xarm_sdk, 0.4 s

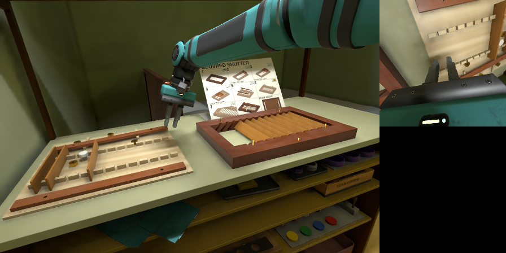R 604 374 108, -10 33 -94, -25 90 35, 20. Base. Camera -43 322 346, 93 -2 -37, -4 -100 -7
arm.set_servo_cartesian([603.5, 374.1, 107.5, 159.8, -0.2, -164.4])
arm.set_gripper_position(153)
base.move(0.0, 0.0, 0.0)

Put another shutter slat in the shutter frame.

arm.set_servo_cartesian([578.3, 487.4, 109.8, 168.3, 0.1, -164.3])
